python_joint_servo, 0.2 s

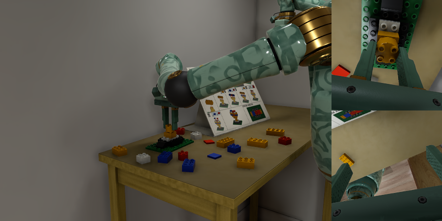R joints 123 49 -91 75 -134 141 153, 542 -362 1135, 0 0 -100, 0 -100 0, 110. L joints 70 36 -55 81 108 -126 0, 570 263 873, 0 0 -100, 98 18 0, 30. Torso joints 277. Base. Camera -269 876 1134, 80 -57 -19, -58 -81 -2
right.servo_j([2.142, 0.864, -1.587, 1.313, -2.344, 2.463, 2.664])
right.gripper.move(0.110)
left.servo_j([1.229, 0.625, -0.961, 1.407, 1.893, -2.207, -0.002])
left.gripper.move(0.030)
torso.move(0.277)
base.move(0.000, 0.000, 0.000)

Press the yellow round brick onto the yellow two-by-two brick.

right.servo_j([2.142, 0.859, -1.588, 1.307, -2.345, 2.464, 2.662])
left.servo_j([1.212, 0.620, -0.960, 1.390, 1.871, -2.193, -0.023])
left.gripper.move(0.000)
